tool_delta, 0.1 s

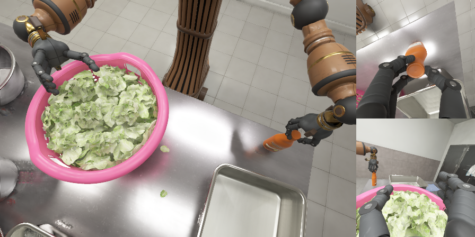R -268 410 279, 72 -4 -70, -67 -31 -67, 100, tips 0 -60 145, 23 57 147, 0 58 147, -23 57 147. L 474 657 189, 0 100 -1, 63 -1 -78, 33, tips 0 26 144, 23 -10 147, 0 -25 145, -23 -6 146. Camera 888, 3 93 36, 100 -3 0

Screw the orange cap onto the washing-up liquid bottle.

R500500499500500500501t500500500i500500500m500499500r500500500 L509502517500501498485t500477491i500518491m500516494r500504498
